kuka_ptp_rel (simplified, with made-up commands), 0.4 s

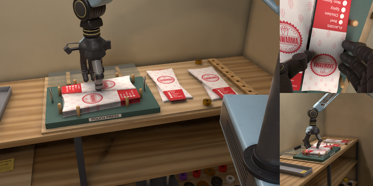R joints -48 51 5 81 -5 47 32, 564 613 78, 1 1 -100, 93 38 2, 60, tips 0 -42 175, 30 41 178, 0 41 178, -30 41 178. Torso joints 569. Camera -432 396 582, 87 4 -49, 4 -100 -1

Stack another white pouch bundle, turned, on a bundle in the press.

PTP_REL {A1 1.00, A2 -3.39, A3 0.04, A4 1.67, A5 0.36, A6 1.72, A7 -0.37}
GRIP(70.7)
SET_thumb({thumb_x 0.0, thumb_y -0.1, thumb_z 0.0})
SET_index({index_x 0.0, index_y 0.7, index_z 0.0})
SET_middle({middle_x 0.0, middle_y 0.7, middle_z 0.0})
SET_ring({ring_x 0.0, ring_y 0.7, ring_z 0.0})
